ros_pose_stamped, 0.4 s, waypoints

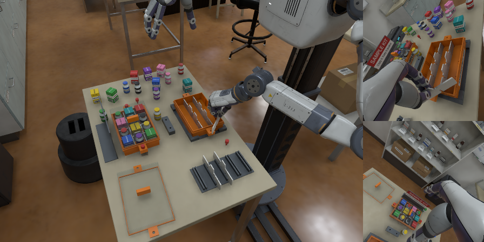R 520 11 462, 0 0 -100, 100 0 0, 96, tips 15 -12 123, 21 106 124, 4 106 125, -13 107 122, -28 104 102. L 361 51 118, 2 -3 -100, -64 77 -3, 0, tips 15 -38 124, 24 -51 125, 7 -51 125, -10 -42 57, -21 -40 51. Base. Camera 769 579 761, -30 -62 -72, -90 43 0
right_pose: {position: {x: 0.5200, y: 0.0115, z: 0.4616}, orientation: {x: 0.707, y: 0.707, z: 0.000, w: 0.001}}
right_gripper: {position: 0.0960}
right_thumb: {thumb_x: 0.0149, thumb_y: -0.0120, thumb_z: 0.1231}
right_index: {index_x: 0.0211, index_y: 0.1056, index_z: 0.1242}
right_middle: {middle_x: 0.0039, middle_y: 0.1063, middle_z: 0.1253}
right_ring: {ring_x: -0.0126, ring_y: 0.1067, ring_z: 0.1216}
right_little: {little_x: -0.0281, little_y: 0.1044, little_z: 0.1022}
left_pose: {position: {x: 0.3605, y: 0.0510, z: 0.1176}, orientation: {x: -0.338, y: 0.941, z: -0.018, w: 0.002}}
left_gripper: {position: 0.0000}
left_thumb: {thumb_x: 0.0154, thumb_y: -0.0379, thumb_z: 0.1241}
left_index: {index_x: 0.0238, index_y: -0.0508, index_z: 0.1254}
left_middle: {middle_x: 0.0073, middle_y: -0.0508, middle_z: 0.1252}
left_ring: {ring_x: -0.0097, ring_y: -0.0420, ring_z: 0.0567}
left_little: {little_x: -0.0213, little_y: -0.0405, little_z: 0.0514}
base: {forward: 0.0000, left: 0.0000, turn_left: 0.000}

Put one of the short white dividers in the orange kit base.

right_pose: {position: {x: 0.5204, y: 0.0113, z: 0.4613}, orientation: {x: 0.707, y: 0.707, z: 0.000, w: 0.000}}
left_pose: {position: {x: 0.3723, y: -0.0341, z: 0.1196}, orientation: {x: -0.117, y: 0.993, z: -0.027, w: -0.001}}
left_thumb: {thumb_x: 0.0172, thumb_y: -0.0542, thumb_z: 0.1180}
left_index: {index_x: 0.0215, index_y: -0.0427, index_z: 0.1221}
left_middle: {middle_x: 0.0058, middle_y: -0.0428, middle_z: 0.1210}
left_ring: {ring_x: -0.0098, ring_y: -0.0421, ring_z: 0.0564}
left_little: {little_x: -0.0211, little_y: -0.0409, little_z: 0.0511}
base: {forward: 0.0000, left: -0.0002, turn_left: 0.000}
